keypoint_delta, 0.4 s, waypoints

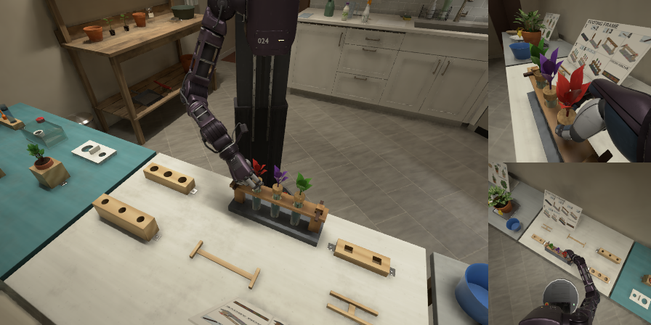R 40 566 563, 56 82 13, 23 0 -97, 27, tips 13 19 105, 20 57 105, 5 59 105, -9 35 49, -19 35 44. Base. Camera 724, 0 66 75, 100 0 0

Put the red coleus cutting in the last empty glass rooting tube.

R500501500497499512503499488t500492500i500509500m500508500r500500501l501500500 B500500500
